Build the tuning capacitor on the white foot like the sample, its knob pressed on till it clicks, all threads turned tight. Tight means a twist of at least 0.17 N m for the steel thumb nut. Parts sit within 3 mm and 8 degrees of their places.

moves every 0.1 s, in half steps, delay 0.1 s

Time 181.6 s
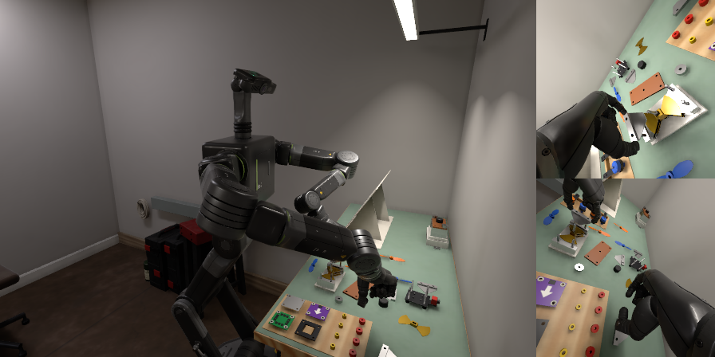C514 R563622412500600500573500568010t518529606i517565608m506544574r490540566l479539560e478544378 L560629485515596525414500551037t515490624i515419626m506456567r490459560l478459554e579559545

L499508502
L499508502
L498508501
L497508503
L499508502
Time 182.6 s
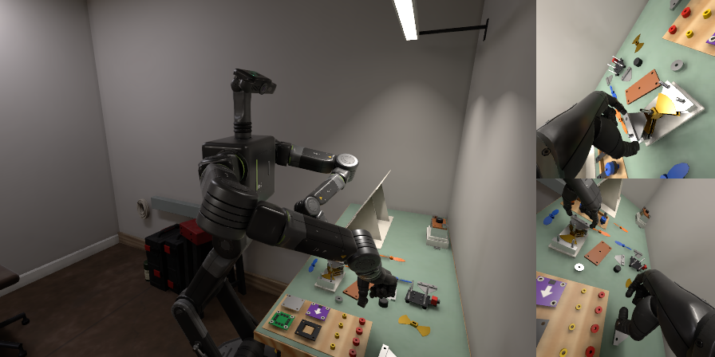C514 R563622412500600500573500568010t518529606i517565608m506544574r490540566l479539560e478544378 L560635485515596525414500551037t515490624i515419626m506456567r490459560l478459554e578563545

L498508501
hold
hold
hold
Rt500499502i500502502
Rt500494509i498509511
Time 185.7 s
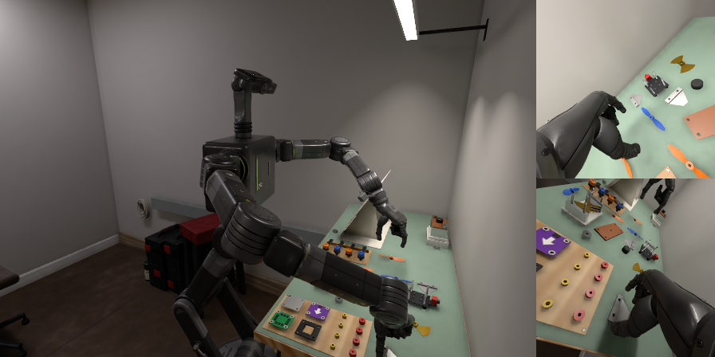C514 R568640397500600500558500582045t515506625i515588625m506544575r490540566l478539560e488558382 L610617488500600500424500565044t515494624i515413626m506456574r490460566l479461559e580547580

hold
hold
R499510502
R499522502
R499530502
R499528502
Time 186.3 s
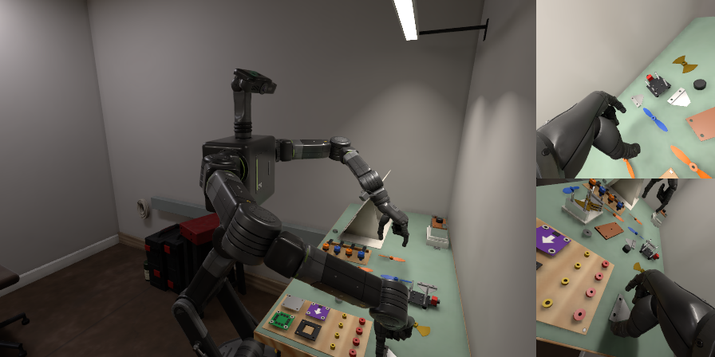C514 R568643397500600500558500582045t515506625i515588625m506544575r490540566l478539560e489560382 L611617488500600500424500565044t515494624i515413626m506456574r490460566l479461559e580547580

R499520502
R499514504
hold
hold
hold
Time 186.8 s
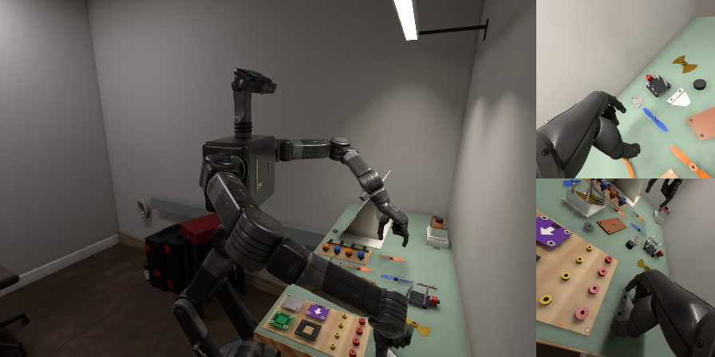C514 R569646397500600500558500582043t515506625i515586625m506544575r490540566l478539560e490562383 L611617488500600500424500565044t515494624i515413626m506456574r490460566l479461559e580547580

Rt500502500i500497500
Rt500504500i500495500
hold
Ri500495500
Rt500503500i500495500
R498500499t500503500i500495500
Rt500503500i500495500
Rt500503500i500495500
Rt500501500i500498500
Rt500505500i501494500m500500498r500500498l501500498
Rm500500497r500500497
R498498501m500500497l501500497
R498492501t500505500i500494500m500500497r500500497
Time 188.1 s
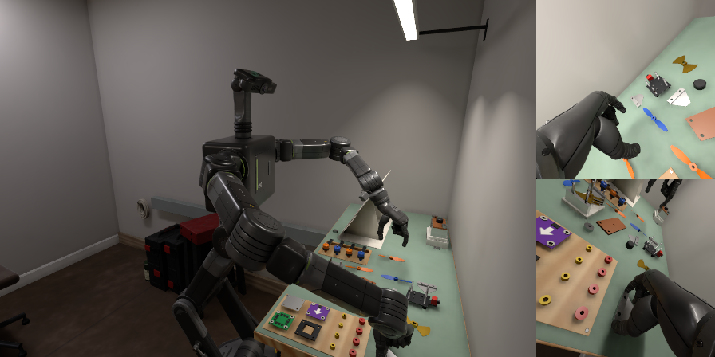C514 R569646397500600500558500582038t515510625i515582625m506544572r490540564l479539558e490562383 L611617488500600500424500565044t515494624i515413626m506456574r490460566l479461559e580547580

R497476503m500500497r500500497l500500498
R499458510500496500500
R498442541500478500500t501506500m500500497r500501498l500501498e505468497
R496434578500458500500e516464503
R492430612500438500500e533466509
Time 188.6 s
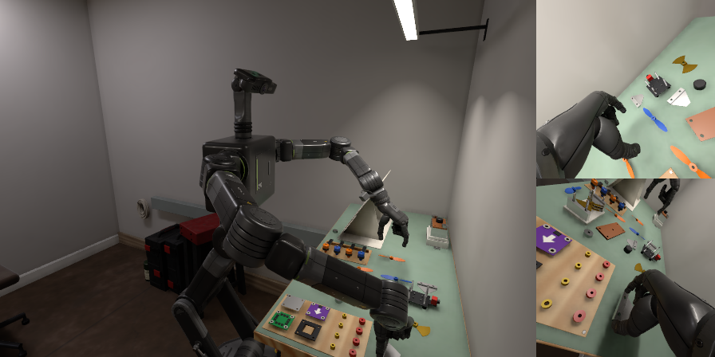C514 R568639401500600500551500586038t515510625i515581626m506544568r490540560l479540555e490557382 L610616488500600500424500565044t515494624i515413626m506456574r490460566l479461559e580547580

R487434630500426500500t500506500m500500499r499501499l500501499e543472517
R478438639500414500500e557474525
R468442639500408500500e564476531
R458452638500404500500e570480539
R448462637500400500500e574486546
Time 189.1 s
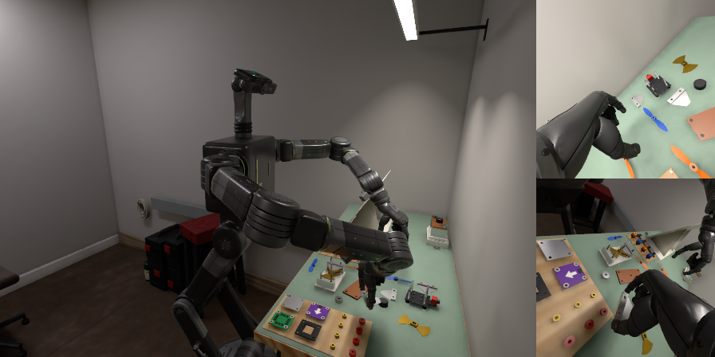C514 R563624434500600500480501598037t515510625i515581626m506544567r490541559l478541554e503550388 L611617488500600500424500565044t515494624i515413626m506456574r490460566l479461559e580548580

R439478630501400502500e574492553
R433492622501402502500e574498559
R436512600499416502500e563508556
R442526577500432500500e551514548
R460536545500458500500e530522532
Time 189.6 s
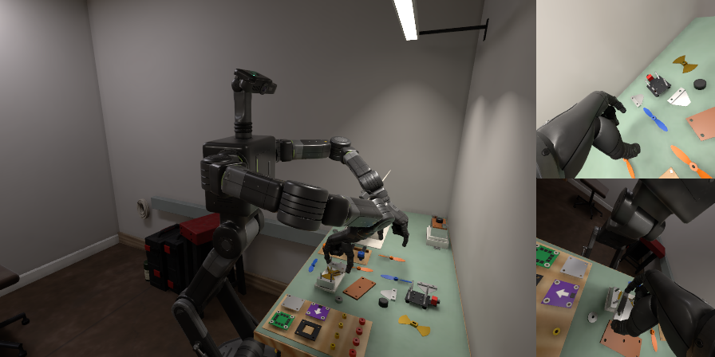C514 R549623461500600499419500559037t515510625i515581626m506544567r490541559l478541554e518550400 L611616488500600500424500565044t515494624i515413626m506456574r490460566l479461559e580547580

R477536521502480501500e517522520
R492522506502494501500
hold
hold
hold
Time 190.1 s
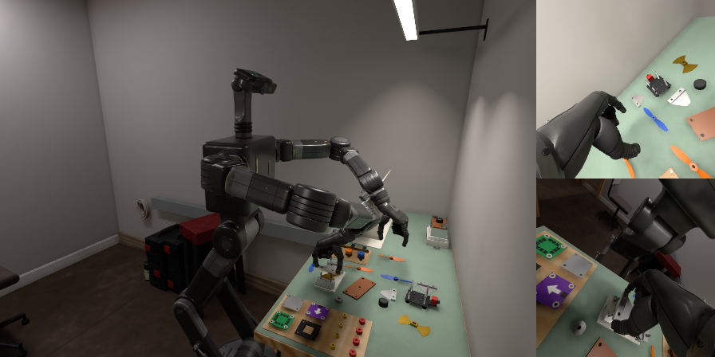C514 R546629463500600500414500551037t515510625i515581626m506544567r490541559l478541554e521553403 L611617488500600500424500565044t515494624i515413626m506456574r490460566l479461559e580547580

hold
hold
R497498497t499506499
hold
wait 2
R496498501
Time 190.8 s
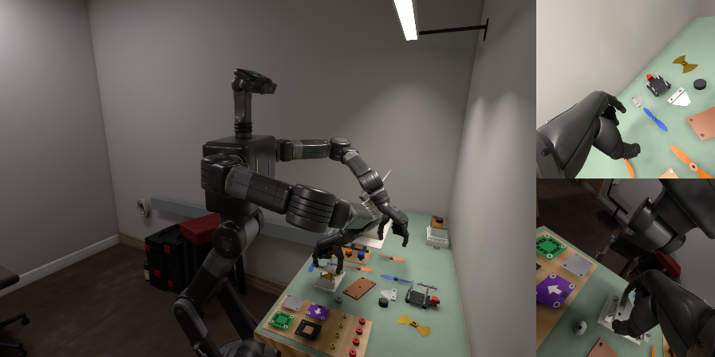C514 R546628463500600500414500551037t514510624i515581626m506544567r490541559l478541554e520553402 L611617488500600500424500565044t515494624i515413626m506456574r490460566l479461559e580547580

R495498503
R495500503
R498502501
R498504499500498500500
R498504499
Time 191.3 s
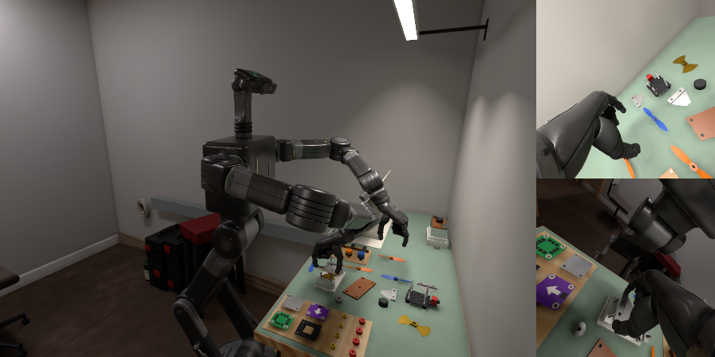C514 R546629463500600500414500551037t514510624i515581626m506544567r490541559l478541554e520553402 L611617488500600500424500565044t515494624i515413626m506456574r490460566l479461559e580547580

R498506499
R498508501
R498508501
R498508499
R498508499
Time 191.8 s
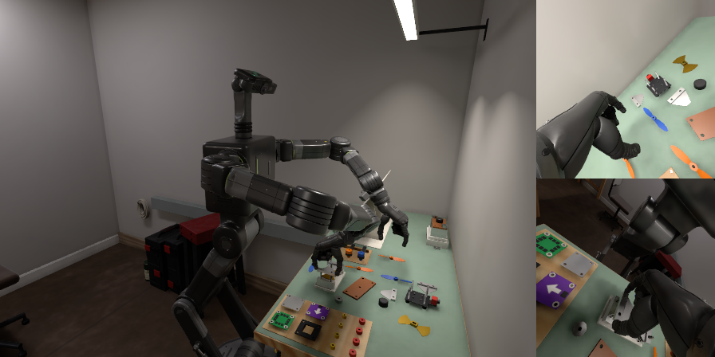C514 R546631463500600500414500551037t514510624i515581626m506544567r490541559l478541554e520555403 L611617488500600500424500565044t515494624i515413626m506456574r490460566l479461559e580547580

R498510499
R498510499
R498512499
R498518499
R498522501t501505500i501494499
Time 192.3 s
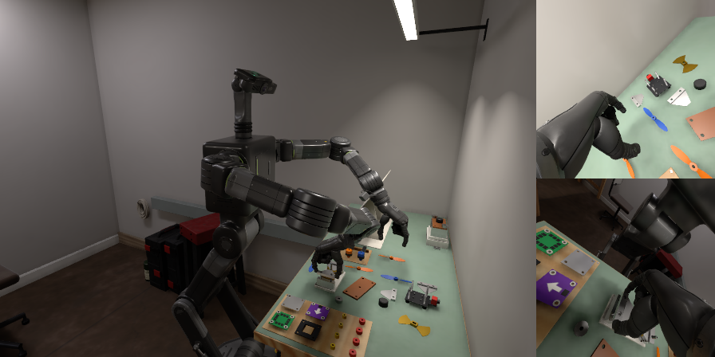C514 R546634463500600500414500551037t514510624i515581626m506544567r490541559l478541554e521557403 L611617488500600500424500565044t515494624i515413626m506456574r490460566l479461559e580547580

R498518499
R498508499
R498502499
hold
hold
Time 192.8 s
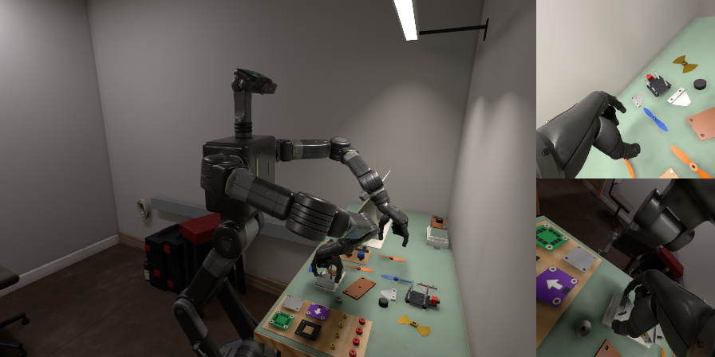C514 R546637463500600500414500551037t515510624i515581625m506544567r490541559l478541554e521559404 L611617488500600500424500565044t515494624i515413626m506456574r490460566l479461559e580547580

hold
Rt500503500i500497500
Rt500499500i500499500
Ri500501500
Rt500498500i500502500
Rt500498500i500502500
Rt500497500i500503500
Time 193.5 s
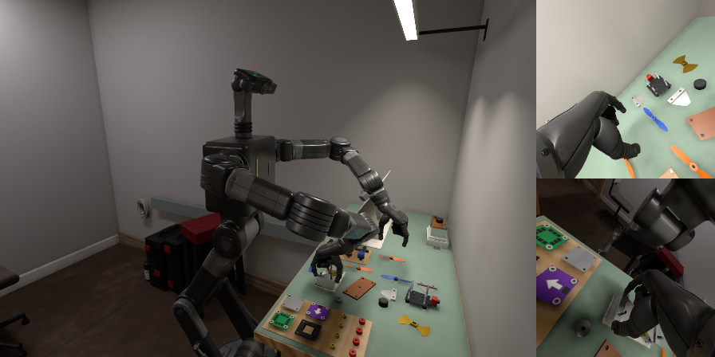C514 R546637463500600500414500551040t515508624i515583625m506544567r490541559l478541554e521559404 L611617488500600500424500565044t515494624i515413626m506456574r490460566l479461559e580547580

Rt500498500i500504500m500500502r500500502l500500501
Rt500499500m500500505r500500503
Rt500501500m500500506r500500503l500500502
Rt500501500r500500503l501498503
R498492499m500500503l501498503
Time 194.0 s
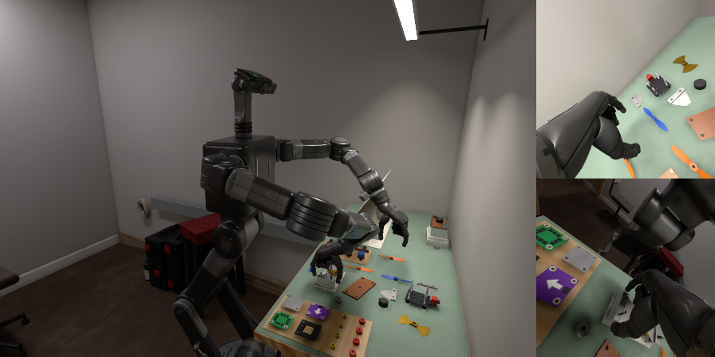C514 R546637463500600500414500551044t515506624i515587625m506544572r490541562l478541555e521559404 L611617488500600500424500565044t515494624i515413626m506456574r490460566l479461559e580547580

R498480499r500500502l501499503
R498458499r500500502e498474493
R498430501l500500502e495456488
R498428501r500499501e496456491
R498454501r500499501
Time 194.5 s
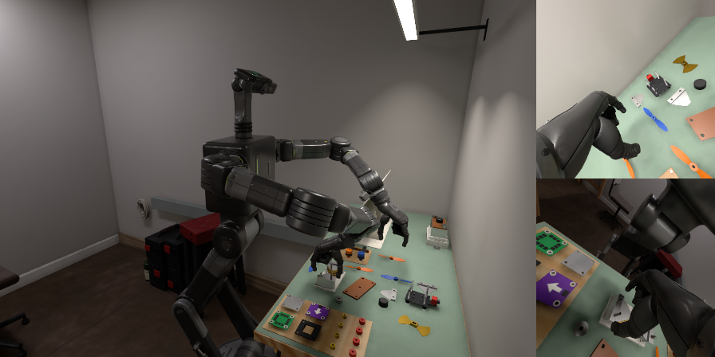C514 R546628463500600500414500551043t515507624i515587625m506544574r490541565l478539559e520552402 L611617488500600500424500565044t515494624i515413626m506456574r490460566l479461559e580547580

hold
hold
hold
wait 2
Rt500498501i500503501
Rt500492501i500509501
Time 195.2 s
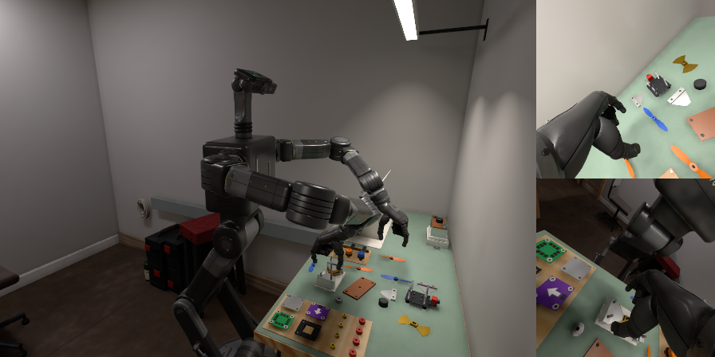C514 R546625463500600500414500551046t515505625i515589626m506544574r490540566l478539560e520551402 L611617488500600500424500565044t515494624i515413626m506456574r490460566l479461559e580547580

Rt500486500i500514500
Rt500485498i500514498
Rt500489498i500509498
hold
hold
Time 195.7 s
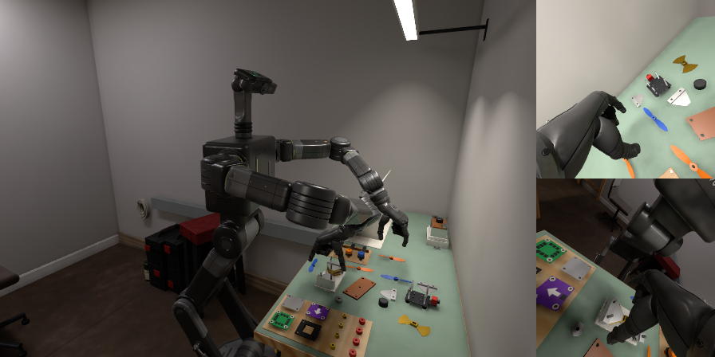C514 R546625463500600500414500551071t515488623i515605624m506544574r490540566l478539560e520551402 L611617488500600500424500565044t515494624i515413626m506456574r490460566l479461559e580547580

hold
R505488483498516499500t500502501i500497501
R517484463498536499500t500508501i500492501
R544494434500564500500t500511501i500489501
R568514416501586498500t500513501i500488499e450512456
R592532404501604498500i500488491e458518465
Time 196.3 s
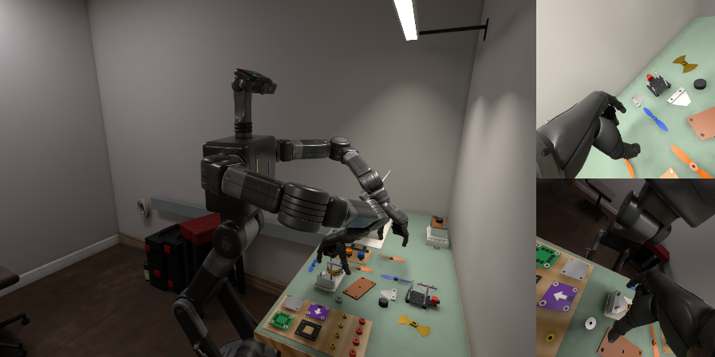C514 R555625451500600500444500583051t515501626i515591624m506544574r490540566l478539560e513552395 L611616488500600500424500565044t515494624i515413626m506456574r490460566l479461559e580547580

R607538404500610500500t500505499i500486484e465520475
R617542411500610500500t500501497i501489484e484528491
R624538417499612498500t501505493i502490491e498526501
R626538424499610498500t501510486i502490497e509524511
R622536431499606498500t501511484i501495500e520522518
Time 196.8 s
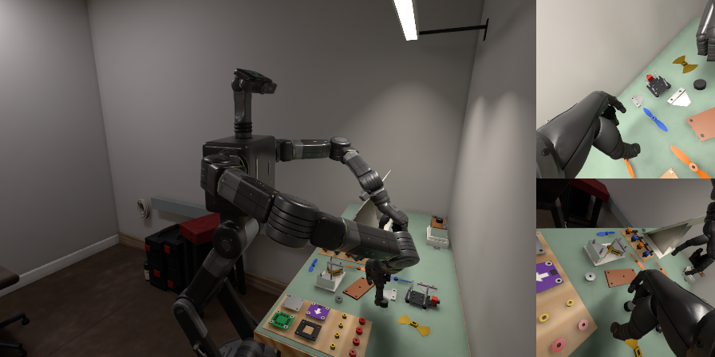C514 R581634432499600500522500597034t516509619i517573608m506544574r490540566l478539560e509557393 L611616488500600500424500565044t515494624i515413626m506456574r490460566l479461559e580547580

R606536443499594498500t500510488i500495500e525520522
R590530455499580498500t500509494i500496500e526512526
R562528472499558498500t501510498
R539524486499536498500t500501499
R518518497499518498500t500500499i500497499m500500497r500500497l501500498
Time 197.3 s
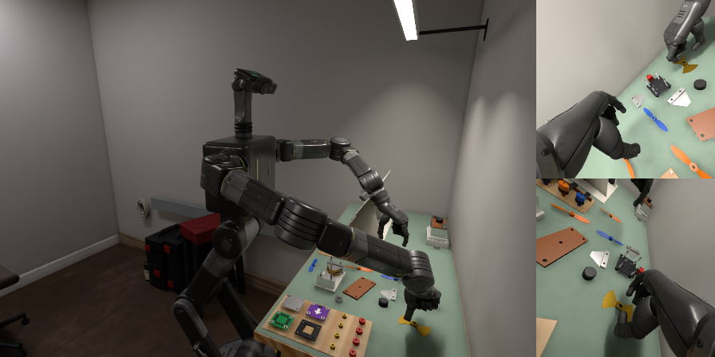C514 R600643421499600500574501567018t517523606i517567608m506544574r490540566l478539560e515561398 L611617488500600500424500565044t515494624i515413626m506456574r490460566l479461559e580547580

Rt500499500i500499500m500500501r501500500l501500500
Rt501503500m500500501r500500501
Rt501504500l500500501
hold
Ri501498499m500500499r500500499l500500499
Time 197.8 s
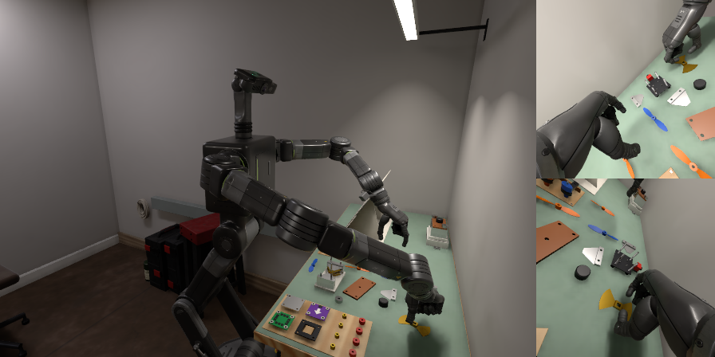C514 R601643421500600500575500566014t517526606i517566608m506543574r490540566l479539560e515561399 L611617488500600500424500565044t515494624i515413626m506456574r490460566l479461559e580547580

Rt500501500i500501500m500500501r500500499l501500500
Rt500501500i500501500l501500500
Rm500500501
hold
R499498502
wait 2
R497512503
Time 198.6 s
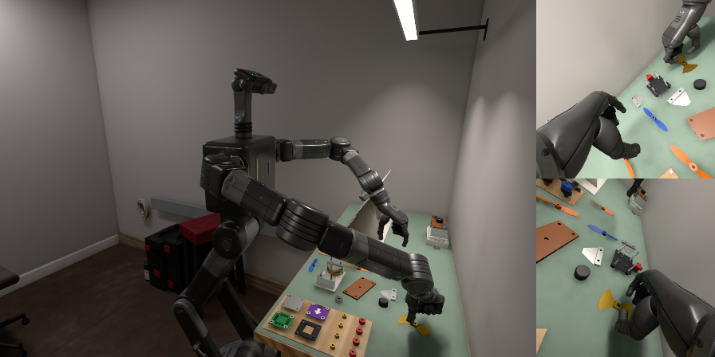C514 R601643421500600500575500566013t517527606i518567608m506543575r490540566l479539559e515561399 L611617488500600500424500565044t515494624i515413626m506456574r490460566l479461559e580547580

R497526503
R497534503
R498532501
R498524501
R498516499
